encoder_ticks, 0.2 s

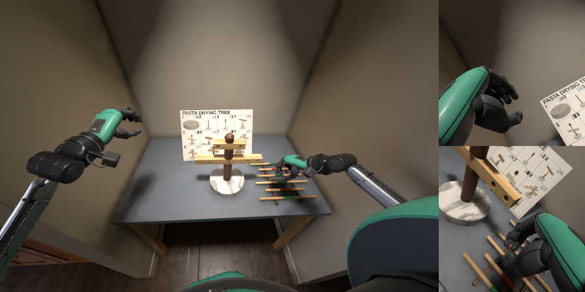R joints -29 49 22 116 64 -53 -6, 385 -373 173, 4 14 -99, 98 19 7, 12, tips 15 34 124, 24 60 125, 6 60 125, -10 40 66, -21 39 60. L joints 14 37 -14 122 29 -32 20, 547 134 402, 68 -39 -63, -60 19 -77, 20, tips 15 -30 125, 21 -64 125, 4 -64 125, -12 -65 122, -28 -67 109. Torso joints 366. Base. Head -15 40. Camera 93 -22 671, 72 -19 -67, -25 -97 1
1718,2605,2300,3371,2774,1449,1980,12,15,34,124,24,60,125,6,60,125,-10,40,66,-21,39,60,2210,2465,1888,3438,2379,1689,2272,20,15,-30,125,21,-64,125,4,-64,125,-12,-65,122,-28,-67,109,366,0,0,2048,1881,2508

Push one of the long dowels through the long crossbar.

1693,2554,2292,3347,2646,1478,2060,12,15,33,124,24,61,126,6,61,125,-10,40,66,-21,39,60,2210,2465,1888,3437,2379,1689,2272,20,15,-29,125,21,-65,126,4,-64,125,-12,-65,122,-27,-68,109,366,0,0,2048,1881,2508
